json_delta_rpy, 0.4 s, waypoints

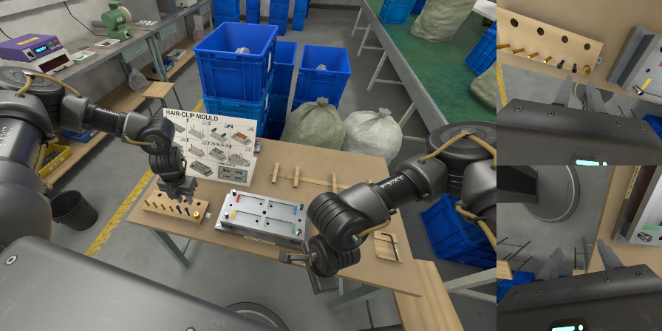R 298 -103 139, 1 0 -100, 91 41 1, 64. L 413 342 142, 0 0 -100, 11 -99 0, 28. Base. Camera 120 18 755, 63 19 -75, 29 -96 0

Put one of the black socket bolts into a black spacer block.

{"right": {"position": {"x": 2.8, "y": 3.6, "z": 0.2}, "rotation": {"roll": -0.4, "pitch": 0.5, "yaw": 0.7}}, "left": {"position": {"x": 3.1, "y": 3.7, "z": -2.8}, "rotation": {"roll": -0.2, "pitch": 0.2, "yaw": 0.0}}, "base": {"forward": -15.5, "left": 0.3, "turn_left": -2.0}}
